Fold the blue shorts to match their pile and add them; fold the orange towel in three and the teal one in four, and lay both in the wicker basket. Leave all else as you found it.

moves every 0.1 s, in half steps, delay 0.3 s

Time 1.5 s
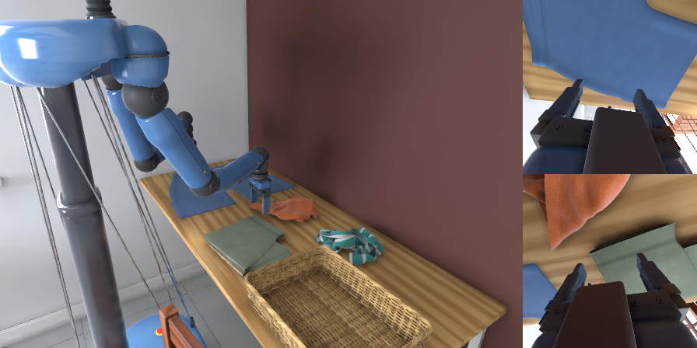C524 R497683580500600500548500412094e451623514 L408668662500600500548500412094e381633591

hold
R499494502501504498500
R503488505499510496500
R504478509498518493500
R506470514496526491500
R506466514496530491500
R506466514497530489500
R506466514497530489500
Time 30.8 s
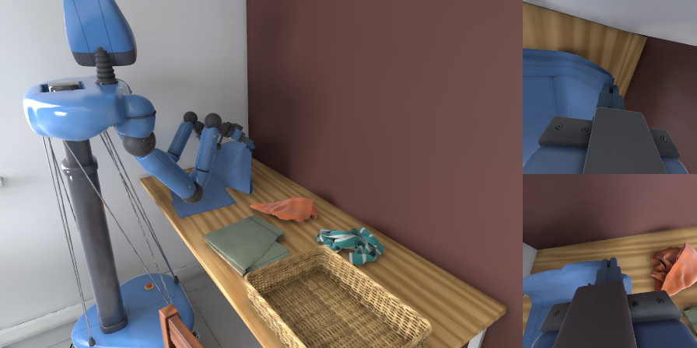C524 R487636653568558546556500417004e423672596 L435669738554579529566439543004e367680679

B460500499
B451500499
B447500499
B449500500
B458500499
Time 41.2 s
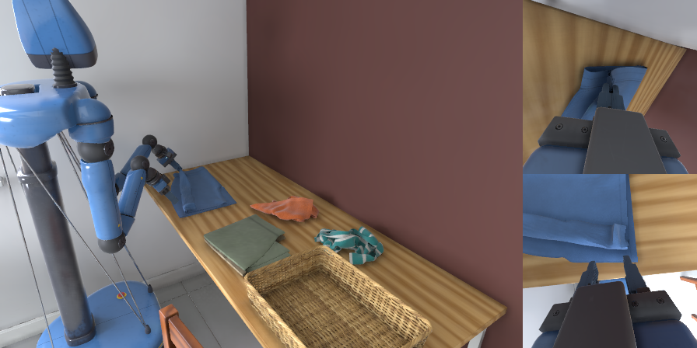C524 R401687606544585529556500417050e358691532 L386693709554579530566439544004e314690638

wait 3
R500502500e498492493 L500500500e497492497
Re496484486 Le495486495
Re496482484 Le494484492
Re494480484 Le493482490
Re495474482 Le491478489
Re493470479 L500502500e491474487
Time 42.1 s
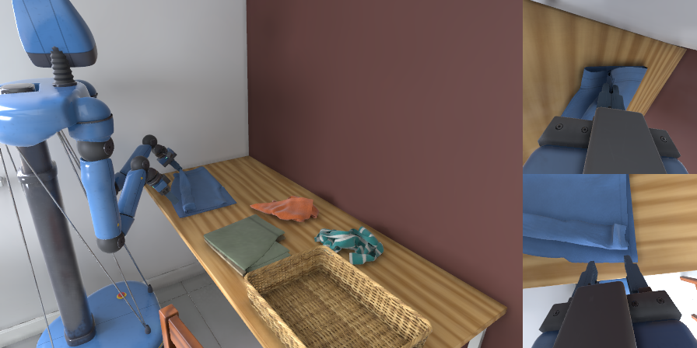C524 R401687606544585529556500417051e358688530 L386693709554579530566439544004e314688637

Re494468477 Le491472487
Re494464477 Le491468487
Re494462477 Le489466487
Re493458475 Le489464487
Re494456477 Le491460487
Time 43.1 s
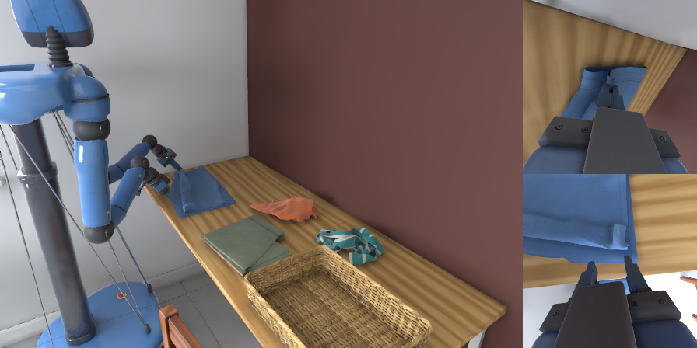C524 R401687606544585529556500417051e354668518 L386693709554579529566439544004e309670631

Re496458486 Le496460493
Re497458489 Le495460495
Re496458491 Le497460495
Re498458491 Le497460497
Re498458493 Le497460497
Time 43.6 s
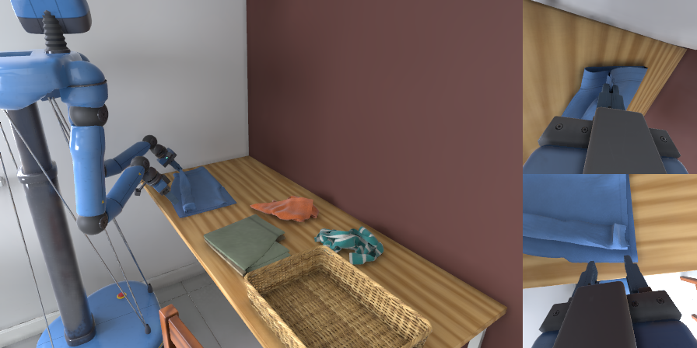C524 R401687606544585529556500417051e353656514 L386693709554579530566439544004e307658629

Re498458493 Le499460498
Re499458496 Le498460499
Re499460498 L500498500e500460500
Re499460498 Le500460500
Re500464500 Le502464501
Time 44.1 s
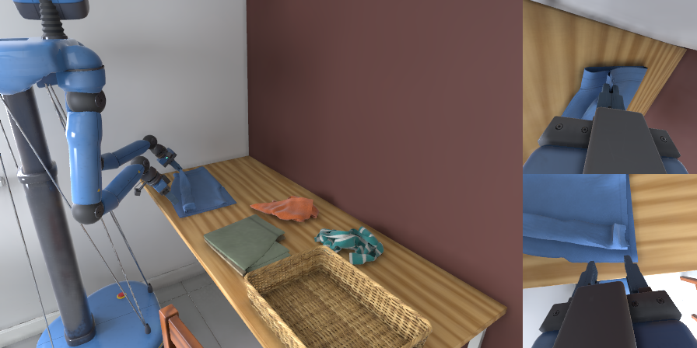C524 R401687606544585529556500417051e353644512 L386693709554579530566439544004e307647628

R498498499e500472500 Le502472501
Re500478500 Le502478501
R500498500e500482500 Le502482501
Re499486502
hold
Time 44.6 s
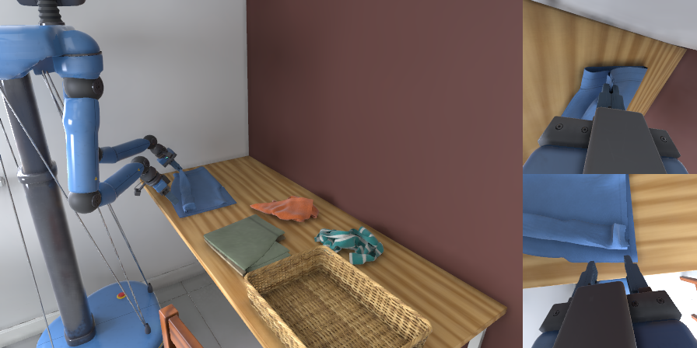C524 R401687606544585529556500417051e353635512 L386693709554579530566439544004e307638628

L500496500
hold
hold
hold
hold
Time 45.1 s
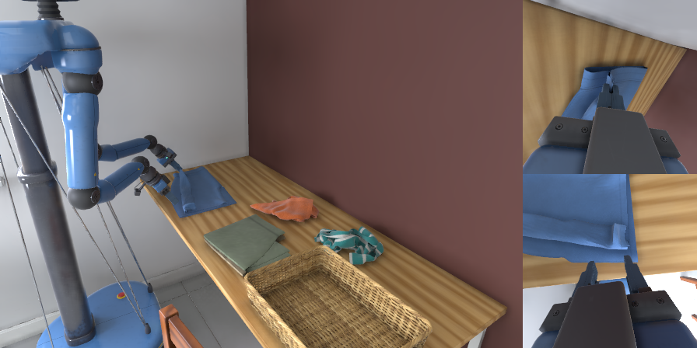C524 R401687606544585530556500417051e353633512 L386693709554579530566439544004e307636628

R501496502498494501500
R504494507495486505500
R507494510492480506500
R509496513492474506500 L500500500
R511494513492472508500
R511494513490472507503
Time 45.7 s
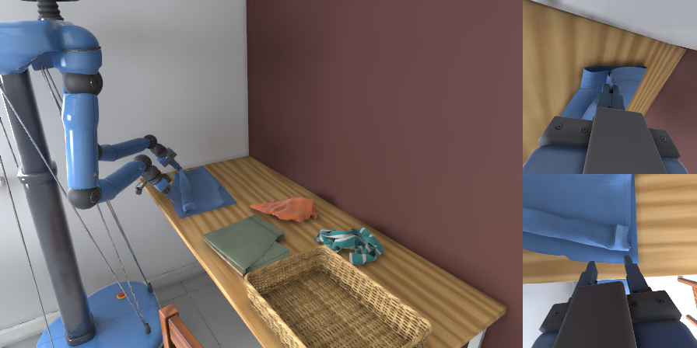C524 R402686608539587530563498423051e352634515 L386693709554579530566439544004e307636628

R509496513490470507500
R509496513490470507500
R509498511490472507500
R509498511490472507500
R509498511490472507500
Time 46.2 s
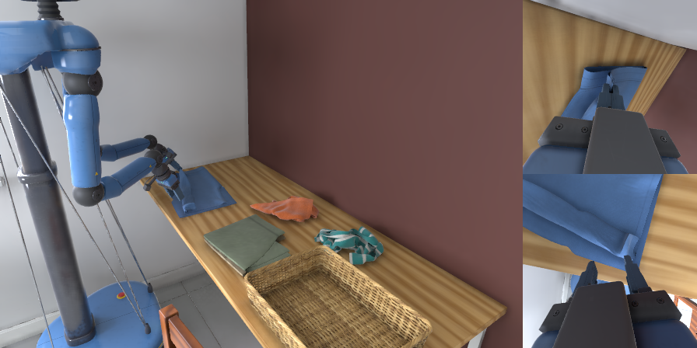C524 R404685611524592531583498444054e353635523 L386693709554579530566439544004e307636628

R509498511490472507500
R509498511490472506500
R510500509488472505500
R510500509489470501500
R512500510492470500500
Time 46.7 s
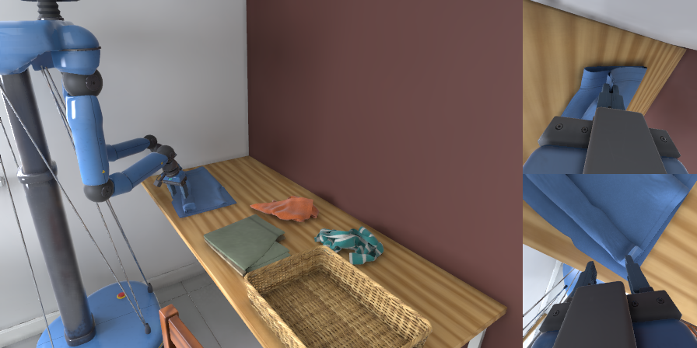C524 R407685615510596526595499468054e358636533 L386693709554579530566439544004e307636628

R512502510492470500500
R512502510490470497500
R512502510490470497500
R512504510492470498500
R512504510492470498500
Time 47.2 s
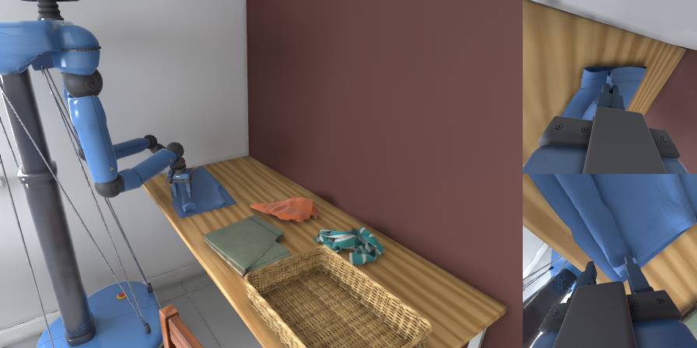C524 R410686617503598519600498497054e363636541 L386693709554579530566439544004e307636628

R512504510490470497500
R510506507490470499500
R512506510492472500500
R512508510492472498500
R512508508490470497500
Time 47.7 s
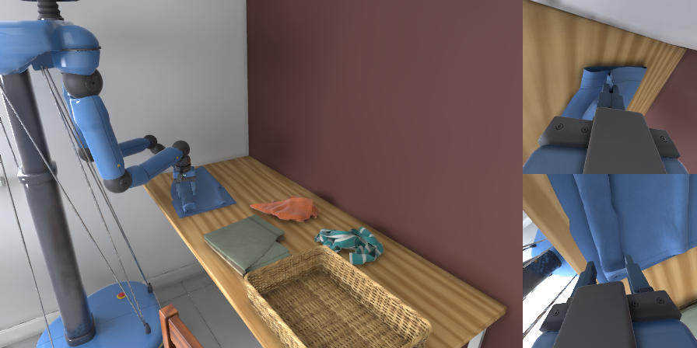C524 R414687620500599510596497527054e368635548 L386693709554579530566439544004e307636628

R512508508490470497500
R510508507492472500500
R510506507494476498500
R507504504496484499500
R504502501498492499500
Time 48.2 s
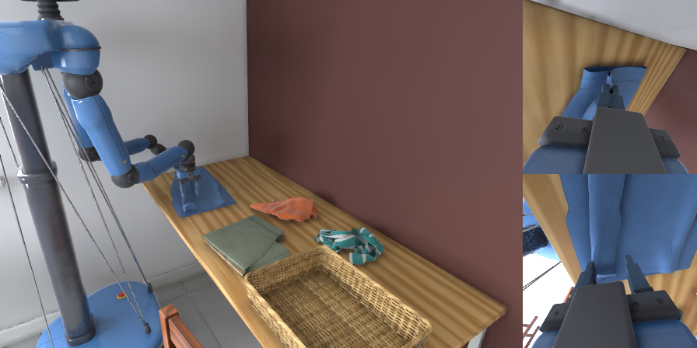C524 R417690622500600502585499553054e373633555 L386693709554579530566439544004e307636628

hold
hold
hold
R498506499500498500500
R498514499500498500497
R498522499500496500500
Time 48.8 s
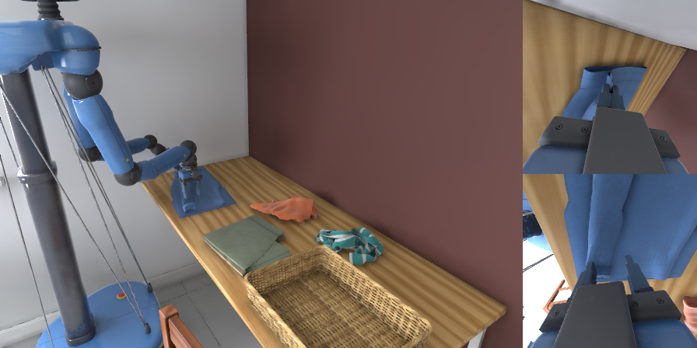C524 R418690623500600500580500560054e374633556 L386693709554579530566439544004e307636628

R499528498500494500500
R501530498500494500497
R499530498500494500495
R498522499
R498516499500498500494
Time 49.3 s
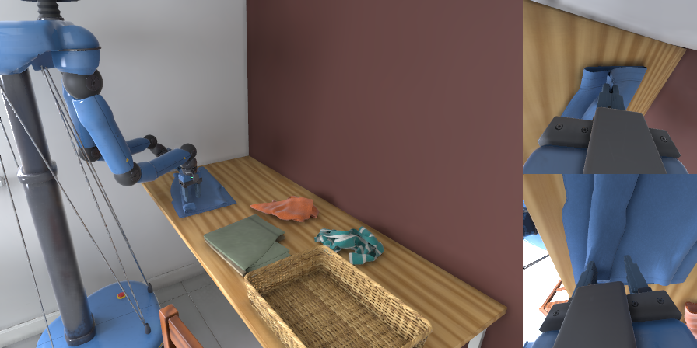C524 R418696623500600500578500563048e374633556 L386693709554579530566439544004e307636628

R499508498500498500500
R499502498500498500493
R497502497
R497500497501500498490
R497500497501500498490
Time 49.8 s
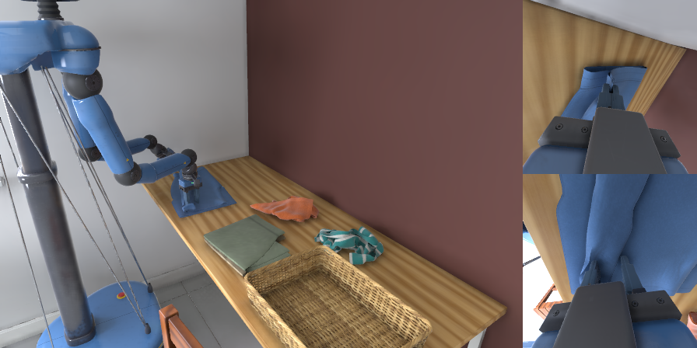C524 R417701622500600499576500565034e374633556 L386693709554579530566439544004e307636628

R497500497500500500496
R497500497
R497500497500500500492
hold
R497500497500500500496
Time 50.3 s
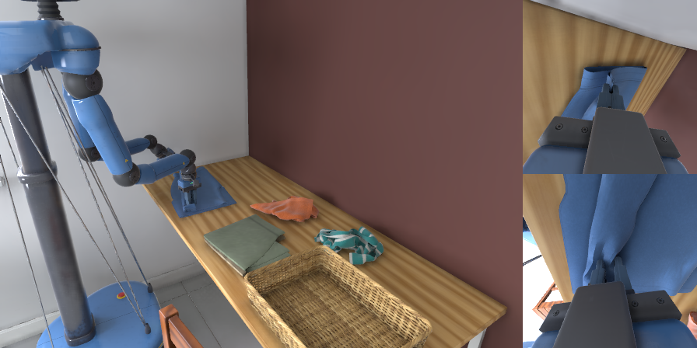C524 R417701621500600500576500565019e373633555 L386693709554579530566439544004e307636628

R497500497
R497500497
R495502496
hold
hold
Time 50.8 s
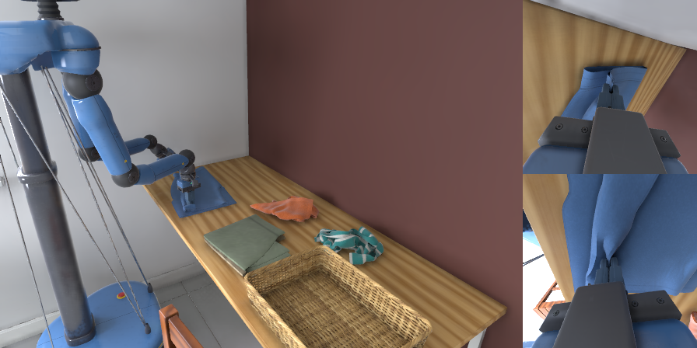C524 R416701621500600500576500565006e372633554 L386693709554579530566439544004e307636628

R499500498
hold
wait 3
R497488497502502499500 L500498500
R495472496504504495500 L500496500
R494454498505506491495 L502494501
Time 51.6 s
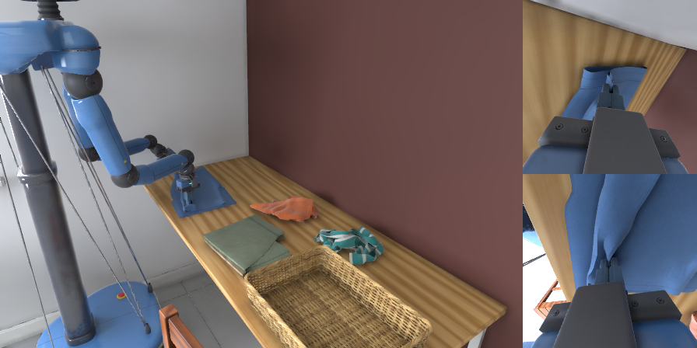C524 R415701620500600500576500565006e372634554 L386693709554579530566439544004e307636628

R496442499508508488500 L502490501
R500436500508508486500 L503488503502502501500
R503436503508506488500 L505486504
R510438507508506488500 L509484505499500502500
R518440509507508490500 L510480507
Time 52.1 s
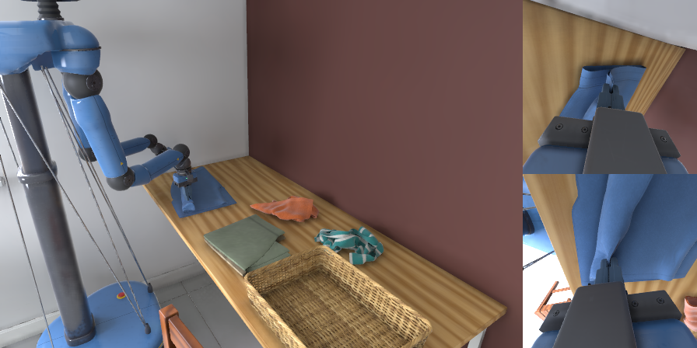C524 R414689620508600505579491561005e367635548 L387691709554579530566439543004e307636629

R527444514507506491500 L512476508499500502500
R532446518507506491500 L512476508498500501500
R536448521507506490500 L514474510
R538450521505506489500 L516472511499500502500
R540452522507506490500 L518474511
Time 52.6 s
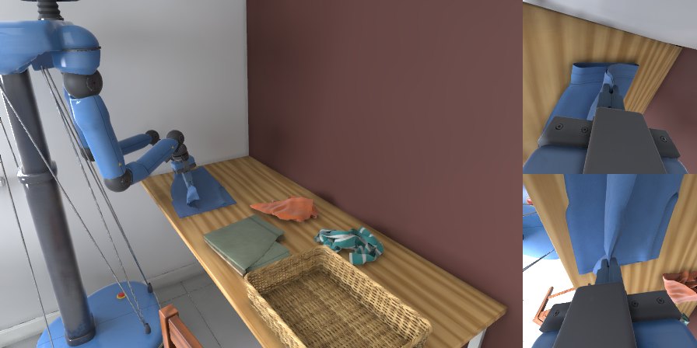C524 R419673623519598511580478555004e368635550 L389686711553580529567440543004e309636632

R542454522507506490500 L520474512499500502500
R543456523507504490500 L521474512
R545456523507502490500 L523476515499500502500
R545460523507504491500 L525476515
R547462526507504491500 L526476518499500502500
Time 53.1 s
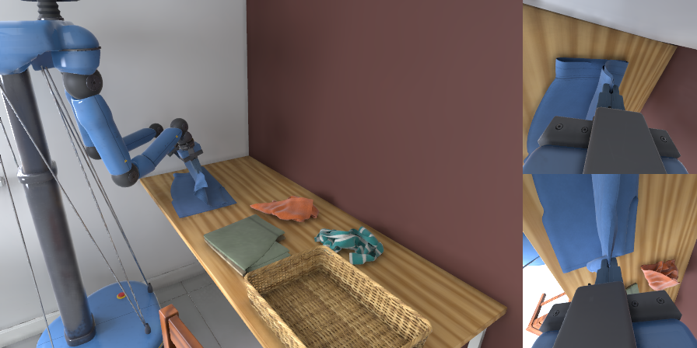C524 R430659629529594516581467549004e374632557 L394679714551581528568442544004e314636637

R549464526507504490500 L528478518
R551468527507504490500 L532478519499500502500
R553470527507502491500 L532480519
R554472530507502491500 L533482522498500501500
R554476530504504493500 L535486522
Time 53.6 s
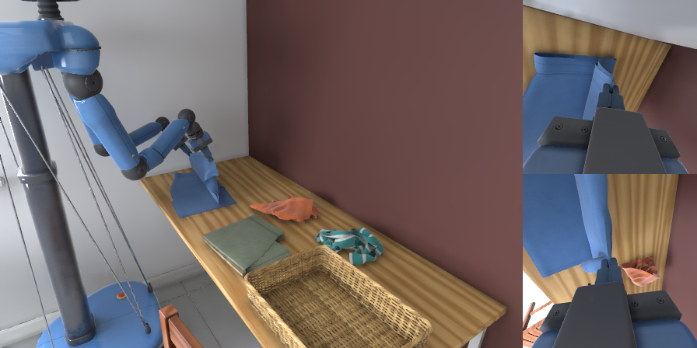C524 R443649636538590521579457544004e380629565 L402672719550582527569443544004e321634644

R554480530504504493500 L537486523499500504500
R554482530506502493500 L539488524
R552484529505502495500 L539490524499500502500
R542488522504504495500 L532492519499500502500
R531492515 L523494515
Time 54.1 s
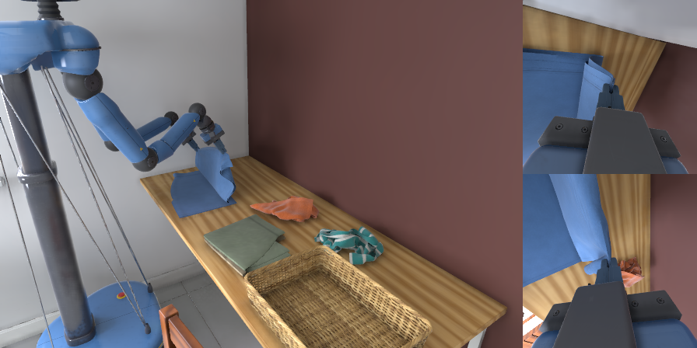C524 R458643645544587524577450540004e389623573 L412668725548584526571446545004e331630653

R515496506 L510498507
R504496501502500499500
hold
hold
hold
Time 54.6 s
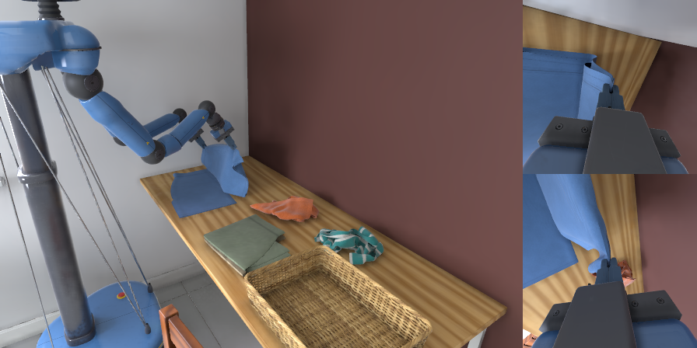C524 R467640650546585525576447538004e393619576 L419667729547585525571447545004e336627658

hold
hold
hold
hold
hold
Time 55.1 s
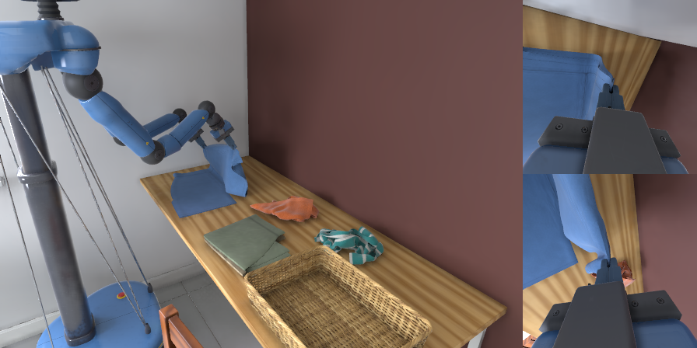C524 R467640649547585526576447538004e393619576 L419667729547585525571447545004e336627658

hold
hold
hold
hold
hold
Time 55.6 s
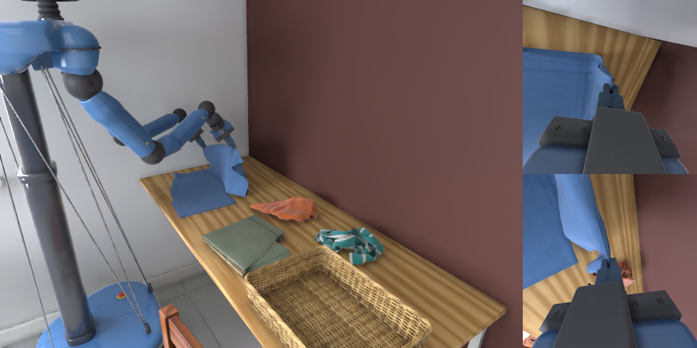C524 R467640649547585526576447538004e393619576 L419667729547585525571447545004e336627658

hold
hold
hold
hold
hold
